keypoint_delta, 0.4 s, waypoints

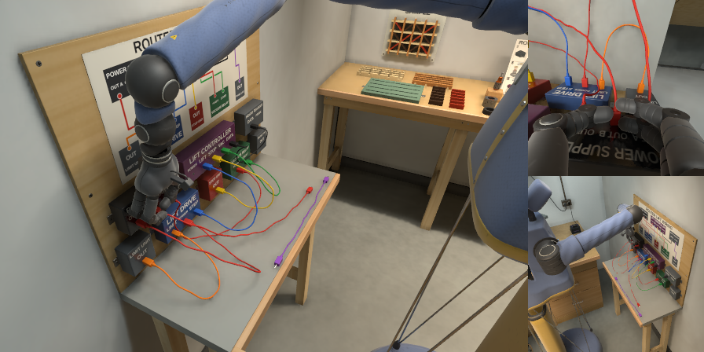R -260 550 622, -18 97 15, -44 6 -90, 5, tips 0 -16 160, 15 8 162, -15 15 161. Base. Camera 768, 0 58 81, 100 0 0

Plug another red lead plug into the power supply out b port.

R499503501498500498502499507t500528479i500475482m500476485 B500500500
